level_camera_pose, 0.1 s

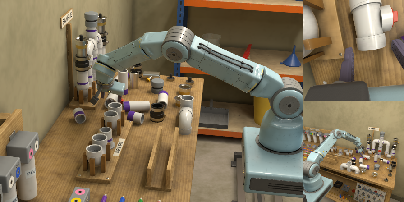R -165 841 1845, -9 85 51, 98 16 -11, 57. Base. Camera 903, 1 42 91, 100 -3 0
R459710711491585551598516489057 B500500500

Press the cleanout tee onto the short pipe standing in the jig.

R458714712
